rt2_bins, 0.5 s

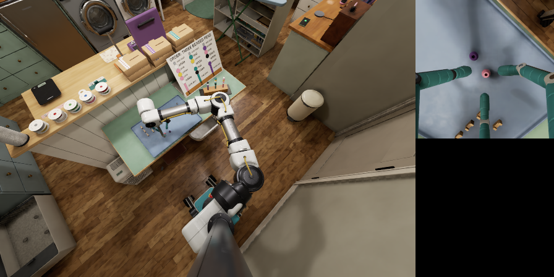R 630 -77 48, 0 -1 -100, -19 98 -1, 46, tips 0 -29 199, 26 14 199, -25 14 199. Base. Camera 129 -42 952, 27 -24 -93, -66 -75 0

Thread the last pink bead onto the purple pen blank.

0 129 128 127 128 128 128 188 128 128 128 128 128 128 128 128 128 128 128 128
